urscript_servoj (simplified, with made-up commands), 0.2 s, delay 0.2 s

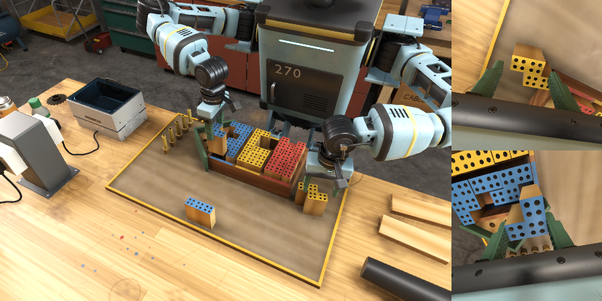R joints 126 42 -111 117 -78 78 -19, 407 -177 171, 0 1 -100, 100 0 0, 54. L joints 107 41 -97 107 91 -84 -100, 450 179 122, -1 -1 -100, 25 -97 0, 69. Torso joints 489. Base. Camera 1028 187 800, -63 -33 -71, -45 89 -2
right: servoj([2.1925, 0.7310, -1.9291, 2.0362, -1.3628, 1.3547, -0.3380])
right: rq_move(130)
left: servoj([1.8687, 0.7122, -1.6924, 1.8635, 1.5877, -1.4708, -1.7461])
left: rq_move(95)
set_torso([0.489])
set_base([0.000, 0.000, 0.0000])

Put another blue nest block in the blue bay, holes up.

right: servoj([2.1623, 0.7299, -1.9435, 2.0395, -1.3989, 1.3298, -0.3255])
right: rq_move(156)
set_base([0.000, 0.000, 0.0001])
